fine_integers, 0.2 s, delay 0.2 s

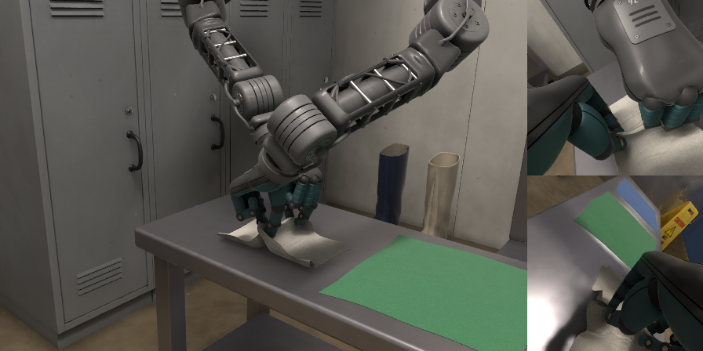R 464 192 484, 15 -1 -99, 3 100 0, 0, tips 15 38 123, 17 53 124, 7 45 63, -10 43 56. L 534 181 485, -16 1 -99, 4 100 0, 0, tips 15 -34 124, 18 -49 125, 6 -45 63, -10 -43 56. Camera 1155 685 831, -74 -60 -30, -64 77 2
46412,19213,48416,475,29918,-48,0,1516,3805,12251,1660,5349,12368,654,4513,6255,-992,4277,5590,53374,18067,48497,-565,-29778,-76,0,1535,-3426,12397,1812,-4888,12491,621,-4459,6326,-1007,-4262,5587

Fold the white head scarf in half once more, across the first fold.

46393,19314,50516,476,29924,-25,0,1569,4516,12099,1765,4554,12139,650,4450,6297,-988,4229,5622,53543,18020,50699,-568,-29785,-53,0,1712,-5166,11804,1994,-3198,11689,622,-4458,6342,-1006,-4371,5541
